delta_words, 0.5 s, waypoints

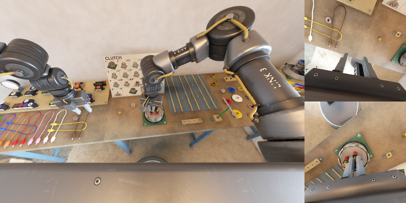R -3 518 314, 0 100 0, -97 0 24, 9. L -345 444 262, 0 100 0, 98 0 22, 43. Base. Head 0 54. Camera 638, 0 81 58, 100 0 0

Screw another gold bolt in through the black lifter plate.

R right 1 down 7 away 1 cw 19 close 9 L left 1 B500500500
